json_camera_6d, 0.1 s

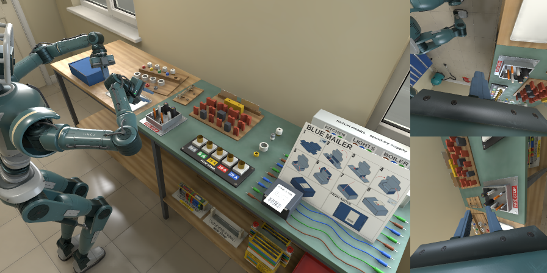R -263 -188 1309, 50 14 86, -47 87 13, 32. L -494 -283 1426, 20 95 24, 81 -30 50, 0. Base. Camera 1810, 1 -74 -67
{"right": {"position": [-0.263, -0.188, 1.309], "rotation": [0.729, 0.470, -0.497, -0.471, 0.872, 0.133], "gripper": 0.032}, "left": {"position": [-0.494, -0.283, 1.426], "rotation": [-0.547, -0.095, 0.831, 0.813, -0.296, 0.501], "gripper": 0.000}, "base": [0.000, 0.000, 0.000]}

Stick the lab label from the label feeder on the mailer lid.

{"right": {"position": [-0.263, -0.188, 1.309], "rotation": [0.729, 0.470, -0.497, -0.472, 0.872, 0.132], "gripper": 0.032}, "left": {"position": [-0.494, -0.283, 1.426], "rotation": [-0.548, -0.096, 0.831, 0.813, -0.296, 0.501], "gripper": 0.000}, "base": [-0.009, -0.036, 0.000]}
